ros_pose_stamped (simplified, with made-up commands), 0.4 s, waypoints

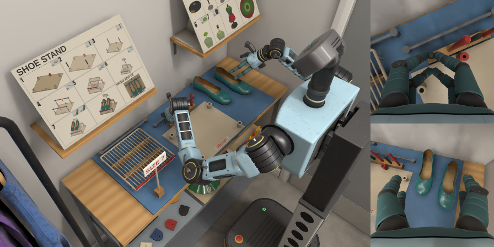R 512 -250 214, 68 18 -71, 26 -97 0, 112, tips 19 -66 131, 19 66 131, -19 66 131, -19 -66 131. L 610 125 81, 46 -20 -86, -40 -91 0, 7, tips 19 10 131, 19 -13 131, -19 -6 130, -19 6 130. Base. Camera -184 836 1253, 46 -47 -75, -73 -68 -2
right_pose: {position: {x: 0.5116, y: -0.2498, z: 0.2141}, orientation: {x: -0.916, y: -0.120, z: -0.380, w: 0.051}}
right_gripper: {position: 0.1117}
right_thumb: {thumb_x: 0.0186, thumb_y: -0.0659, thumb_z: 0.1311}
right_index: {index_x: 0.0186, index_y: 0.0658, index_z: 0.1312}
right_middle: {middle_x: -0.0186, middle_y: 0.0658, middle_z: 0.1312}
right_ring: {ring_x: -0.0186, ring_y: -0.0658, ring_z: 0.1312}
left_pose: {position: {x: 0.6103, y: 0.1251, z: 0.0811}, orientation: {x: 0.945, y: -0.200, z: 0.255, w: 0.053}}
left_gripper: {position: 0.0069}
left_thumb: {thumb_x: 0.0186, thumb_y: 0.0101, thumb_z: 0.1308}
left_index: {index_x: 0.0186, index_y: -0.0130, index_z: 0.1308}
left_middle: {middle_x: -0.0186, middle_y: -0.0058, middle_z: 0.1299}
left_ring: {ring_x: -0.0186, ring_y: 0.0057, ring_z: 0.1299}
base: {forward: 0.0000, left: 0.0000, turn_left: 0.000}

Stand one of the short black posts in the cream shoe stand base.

right_pose: {position: {x: 0.5116, y: -0.2497, z: 0.2141}, orientation: {x: -0.916, y: -0.120, z: -0.380, w: 0.051}}
right_thumb: {thumb_x: 0.0186, thumb_y: -0.0658, thumb_z: 0.1312}
right_index: {index_x: 0.0186, index_y: 0.0657, index_z: 0.1312}
right_middle: {middle_x: -0.0186, middle_y: 0.0657, middle_z: 0.1312}
right_ring: {ring_x: -0.0186, ring_y: -0.0657, ring_z: 0.1312}
left_pose: {position: {x: 0.5647, y: 0.1394, z: 0.1460}, orientation: {x: 0.926, y: -0.278, z: 0.244, w: 0.075}}
left_gripper: {position: 0.0000}
left_thumb: {thumb_x: 0.0186, thumb_y: 0.0021, thumb_z: 0.1277}
left_index: {index_x: 0.0186, index_y: 0.0001, index_z: 0.1258}
left_middle: {middle_x: -0.0186, middle_y: 0.0041, middle_z: 0.1255}
left_ring: {ring_x: -0.0186, ring_y: -0.0041, ring_z: 0.1255}
